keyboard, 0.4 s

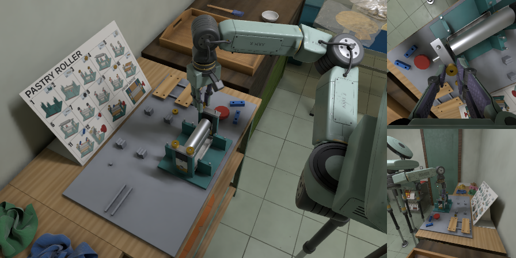R 28 668 652, 0 100 0, -85 0 -52, 21. Camera 845, 0 77 63, 100 0 0

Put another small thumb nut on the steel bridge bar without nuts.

> e49 x6
